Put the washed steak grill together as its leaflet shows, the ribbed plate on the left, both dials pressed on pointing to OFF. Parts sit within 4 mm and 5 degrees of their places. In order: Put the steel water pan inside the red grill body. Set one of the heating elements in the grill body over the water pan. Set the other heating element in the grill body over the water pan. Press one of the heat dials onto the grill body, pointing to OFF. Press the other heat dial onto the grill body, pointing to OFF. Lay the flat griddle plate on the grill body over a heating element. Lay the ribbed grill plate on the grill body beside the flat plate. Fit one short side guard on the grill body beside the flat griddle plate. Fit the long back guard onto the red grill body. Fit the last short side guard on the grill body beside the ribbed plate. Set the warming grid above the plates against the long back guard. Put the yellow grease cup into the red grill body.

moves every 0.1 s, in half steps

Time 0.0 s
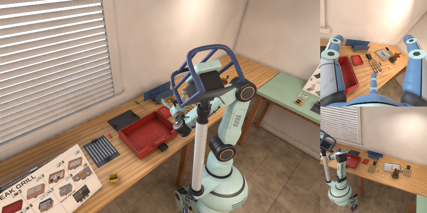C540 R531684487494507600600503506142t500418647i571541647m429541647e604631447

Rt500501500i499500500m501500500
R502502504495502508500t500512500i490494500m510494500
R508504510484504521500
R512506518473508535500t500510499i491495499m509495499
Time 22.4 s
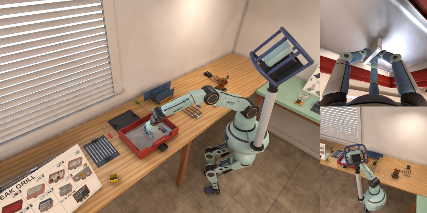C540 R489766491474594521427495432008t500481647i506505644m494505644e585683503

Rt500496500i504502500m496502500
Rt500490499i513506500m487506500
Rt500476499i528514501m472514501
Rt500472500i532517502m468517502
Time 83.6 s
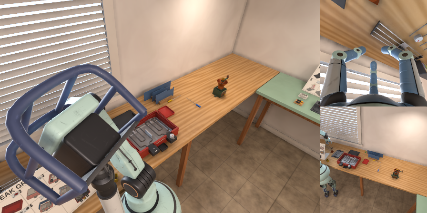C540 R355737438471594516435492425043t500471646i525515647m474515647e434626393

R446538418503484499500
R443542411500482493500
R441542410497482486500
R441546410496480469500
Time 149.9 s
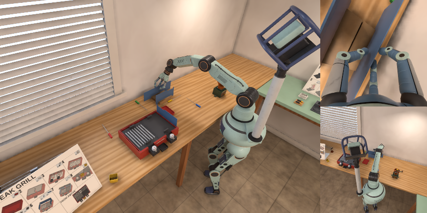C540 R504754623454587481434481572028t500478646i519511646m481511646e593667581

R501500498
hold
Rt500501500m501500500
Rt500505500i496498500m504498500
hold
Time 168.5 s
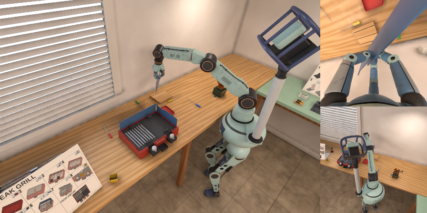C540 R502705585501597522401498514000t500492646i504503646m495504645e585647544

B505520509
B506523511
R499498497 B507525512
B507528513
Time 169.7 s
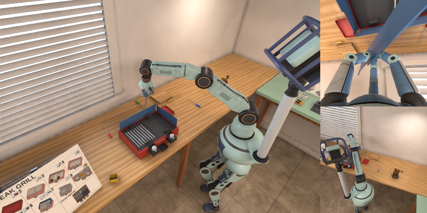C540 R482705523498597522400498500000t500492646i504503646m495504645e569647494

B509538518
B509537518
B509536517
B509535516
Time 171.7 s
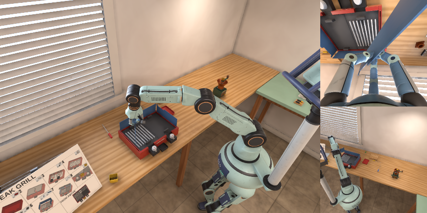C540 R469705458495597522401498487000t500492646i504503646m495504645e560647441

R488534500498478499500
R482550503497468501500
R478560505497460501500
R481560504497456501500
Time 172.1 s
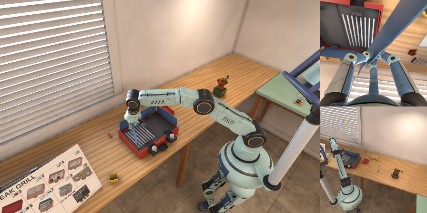C540 R466716458491598519407498464000t500492646i504503646m495504645e558649442

R483554508497454501500
R478548519497458501500
R473546528496464500500
R476542523497476501500
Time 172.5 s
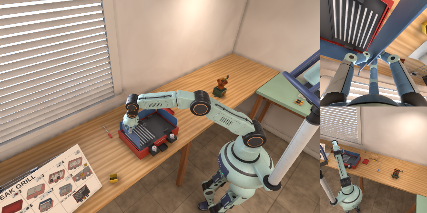C540 R461727461486598512423497437000t500492646i504503646m495504645e555655445

R485536516499488502500
R493520507
hold
R500498500500500500500
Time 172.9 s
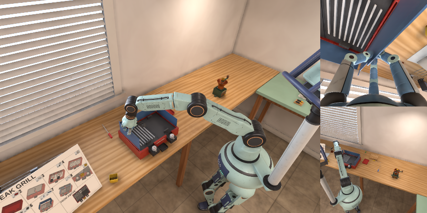C540 R458733463485598511426496433000t500492646i504503646m495504645e554659447

hold
hold
R499502502499502497500
R497504505
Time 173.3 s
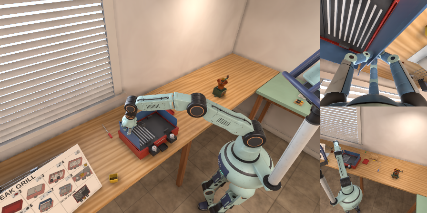C540 R458733464486598511426497433000t500492646i504503646m495504645e553660447

R497510505
R499514502
R500516500
R500516500
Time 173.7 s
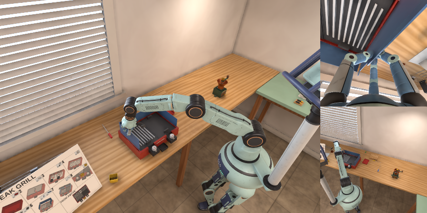C540 R458736464486599511426497433000t500492646i504503646m495504645e552662448

R499510502
R498504503
R496502507
R496502507
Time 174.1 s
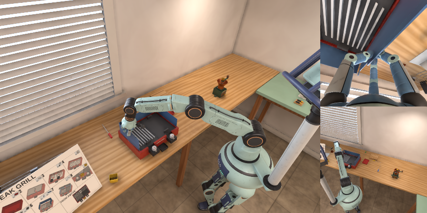C540 R457737465486599511426497433000t500492646i504503646m495504645e551663448

R499504502503500502500
R502508497506500506500
R506508494507500507500
R509510494503500507500
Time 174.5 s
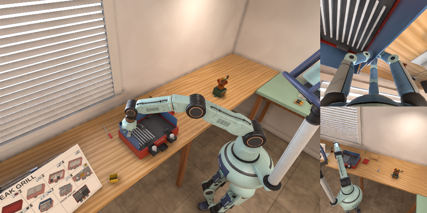C540 R457739465483598514426497433000t500492646i504503646m495504645e553660447

R507512497498500506500
R507510500497500505500
R504506500
hold
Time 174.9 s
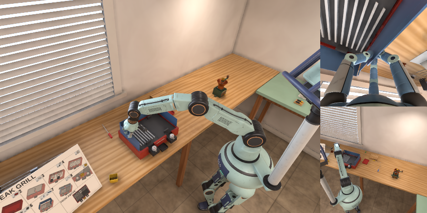C540 R459741465479597513426493433000t500492646i504503645m495504645e555656447

hold
R500500500
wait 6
Ri467479463m533480465
Rt500522486i475484477m524484478
R500502500t500507497i494495495m506495495
R500504500t500498500i504501500m496501500
Rt500497500i506501500m494502500
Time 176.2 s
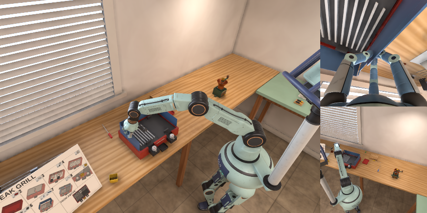C540 R459741465480597513426493433001t500490646i506504645m493505645e555656447

Rt500495499i509502500m492502500
Rt500485500i518508501m484507501
Rt500485500i516508501m487507501
Rt500492501i509505501m492505501
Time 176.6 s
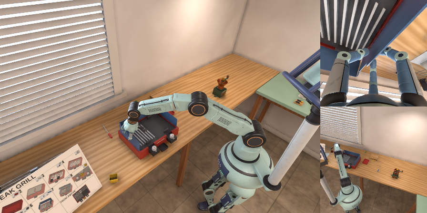C540 R459741464480597513426493433030t500476646i521510646m480510646e555657447

Rt500499500i502502500
Rt500502500i499500500m500501500
Ri498500500m501500500
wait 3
Ri499500500m501500500
hold
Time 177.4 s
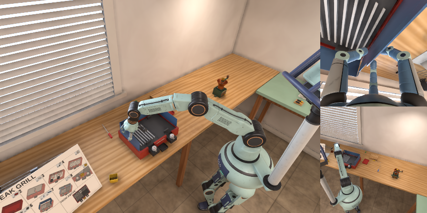C540 R459741465480597513426493433033t500476646i521512646m479512646e555657447

R502494501
R502478501
R499458502500502500500
R498438506497510501500
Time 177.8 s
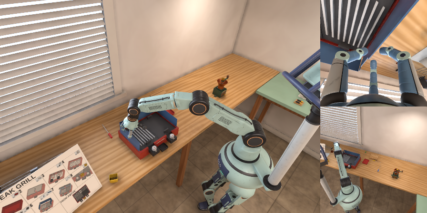C540 R459735465480597513425493434032t500476646i521512646m479512646e556655447

R501432517493522503500
R500438533487542506500
R499450547482560510500
R499468549479566510500
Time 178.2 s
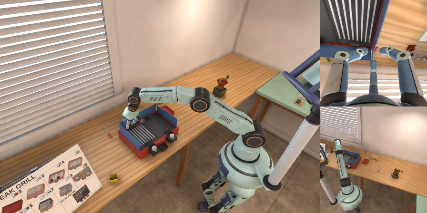C540 R458722473478597510407483466032t500476646i521512646m479512646e557653451

R502476549480564509500
R504490538481552507500
R504498527484538506500
R502502516493520503500
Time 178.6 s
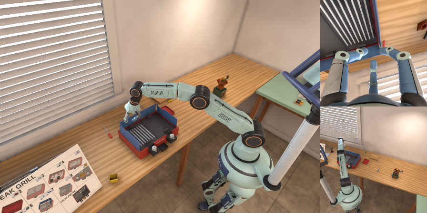C540 R459720480477597505403476503032t500476646i521512646m479512646e558653456

R500500504
R498500499500500500500
hold
hold
B504501500
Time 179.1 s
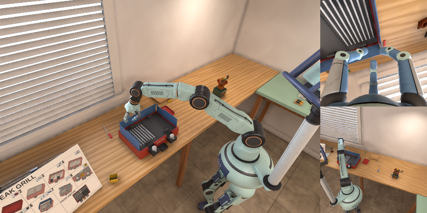C540 R459720480477597506403476504032t500476646i521512646m479512646e558653456

B510504500
B516507500
B522509500
B528511500
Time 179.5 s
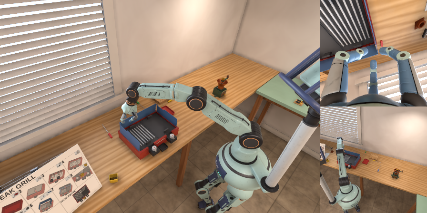C540 R453720477476597506403476504032t500476646i521512646m479512646e552653453

B534514500
R498502499 B539516499
B543518499
B549520500
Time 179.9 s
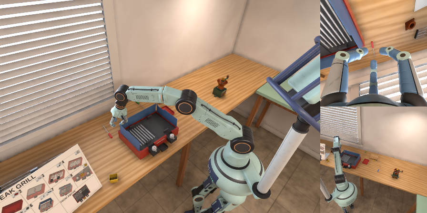C540 R437720468476597506403476504032t500476646i521512646m479512646e537653444

B553521500
B556523499
B559524499
B562525500
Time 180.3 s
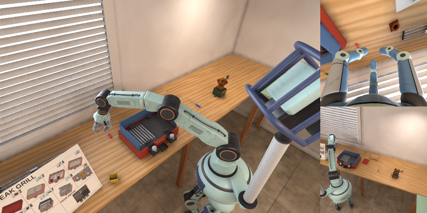C540 R414720455477597506403476504032t500476646i521512646m479512646e514653431

B564526500
B566527499
B566527499
B566527500
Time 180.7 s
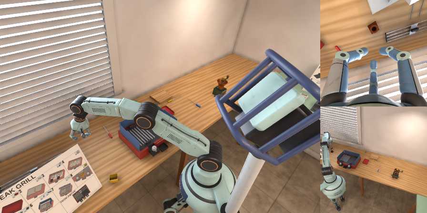C540 R387720439477597506403476504032t500476646i521512646m479512646e487653415

B566526500
B565526499
B564526499
B561525500
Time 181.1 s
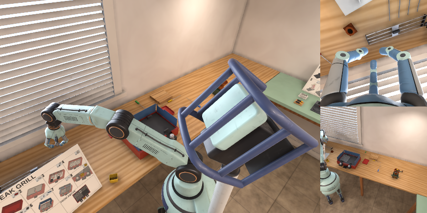C540 R361720424477597506403476504032t500476646i521512646m479512646e460653400

B558524500
B555522499
B552521499
B546519500
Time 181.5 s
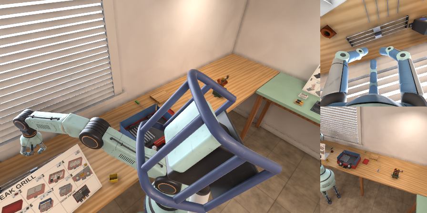C540 R337720411477597506403476504032t500476646i521512646m479512646e437653387

B542517500
B537515500
B531513500
B526511500
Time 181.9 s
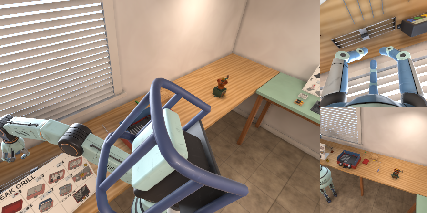C540 R322720402477597506403477504032t500476646i521512646m479512646e421653378

B520508500
B514505500
B508503500
hold
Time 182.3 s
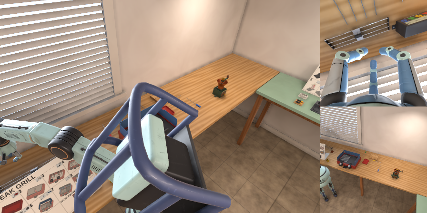C540 R316720399477597506403477504032t500476646i521512646m479512646e415653374

hold
hold
hold
hold
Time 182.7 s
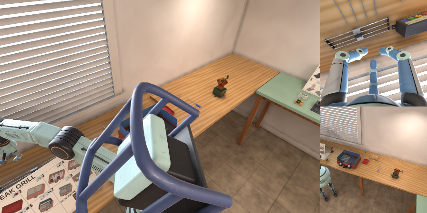C540 R316720399477597506403476504032t500476646i521512646m479512646e415653374

hold
hold
R503516507500510504500
R505538515498524511500
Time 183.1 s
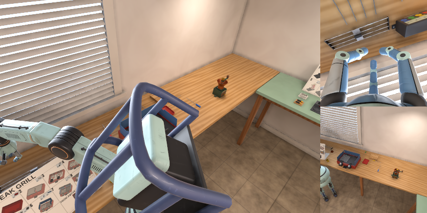C540 R316722399476597506403475507032t500476646i521512646m479512646e416652374

R507562526494538513500
R512582534491550511500
R515594536491556503500
R517594532491556496500
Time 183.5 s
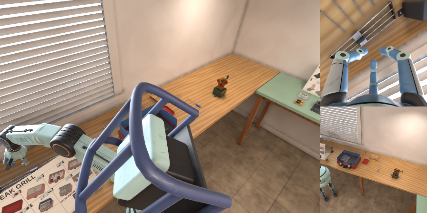C540 R318738406472596510414471542032t500476646i521512646m479512646e416653376

R516584527489552488500
R513568520490544482500
R510556514496530483500
R506542506499518490500
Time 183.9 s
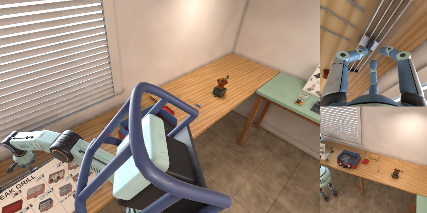C540 R322754411487598511430483569032t500476646i521512646m479512646e410666380

R503522502
R502508501
R500500500500500500500
hold
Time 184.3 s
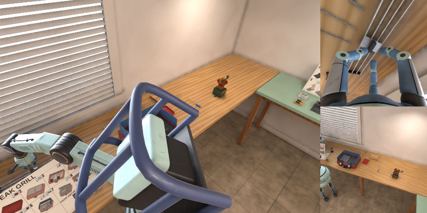C540 R322757411489599512432484572032t500476646i521512646m479512646e409669380

hold
R498524506498500499500
R497548512
R496556509
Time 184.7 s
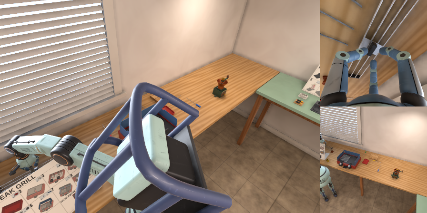C540 R322764413490599511432485572032t500476646i521512646m479512646e408674381

R498546503
R500526500
hold
R500502500
Rt500499501
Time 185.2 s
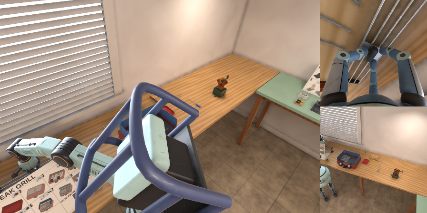C540 R322769413490599511432485572031t500477646i521512646m479512646e407678382

Rt500503501i496498500m504498500
hold
Rt500504500i496498500
Rt500505500i496497500m504498500
